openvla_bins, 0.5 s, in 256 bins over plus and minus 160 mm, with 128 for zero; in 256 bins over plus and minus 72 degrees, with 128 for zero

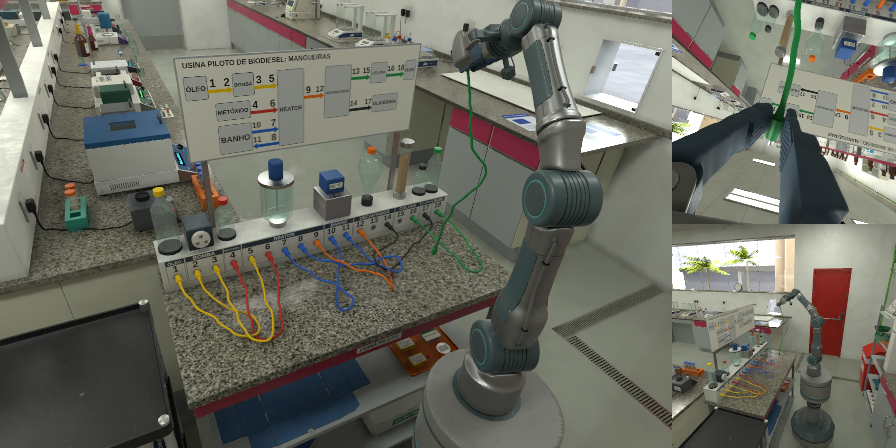R 333 -411 1109, -29 2 96, -95 14 -29, 16. Base. Camera 962, 4 -83 -55

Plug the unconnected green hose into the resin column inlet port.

128 128 128 128 128 128 0 128 128 128
